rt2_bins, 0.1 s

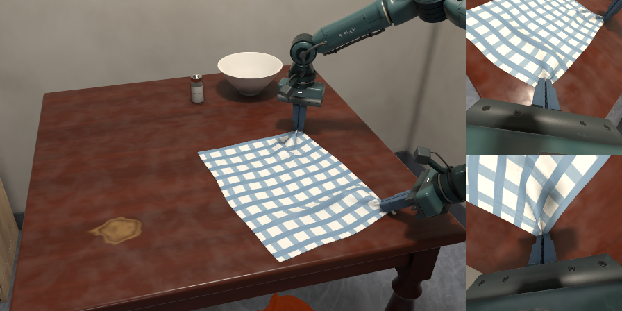R 381 -640 13, 0 3 -100, 83 -55 -1, 2. L 318 -290 17, 50 -55 -67, -74 -67 -1, 2. Camera 806 380 664, -20 -80 -56, -97 24 -1

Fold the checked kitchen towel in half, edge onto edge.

0 128 128 128 128 128 128 249 128 128 128 128 128 128 246
